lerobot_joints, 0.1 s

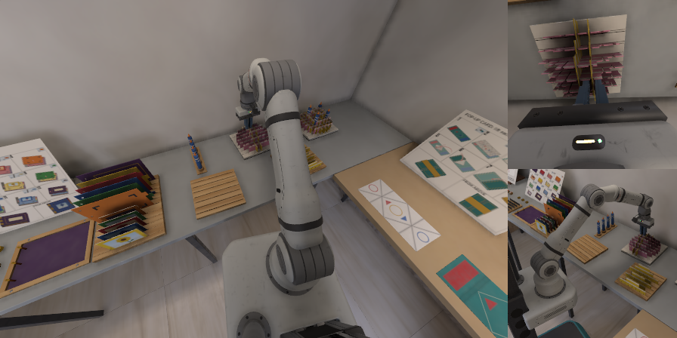R joints -2 44 77 0 59 -14, 703 25 910, 0 0 -100, -28 96 0, 10. Torso joints 458. Camera -3 136 1482, 60 -12 -79, -19 -98 0
{"j1.pos": -2.2, "j2.pos": 44.1, "j3.pos": 76.5, "j4.pos": 0.0, "j5.pos": 59.4, "j6.pos": -14.1, "grip.pos": 9, "t1.pos": 458.3}

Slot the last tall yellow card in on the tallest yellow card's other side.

{"j1.pos": -2.1, "j2.pos": 42.2, "j3.pos": 75.7, "j4.pos": 0.0, "j5.pos": 62.0, "j6.pos": -13.5, "grip.pos": 9, "t1.pos": 458.4}
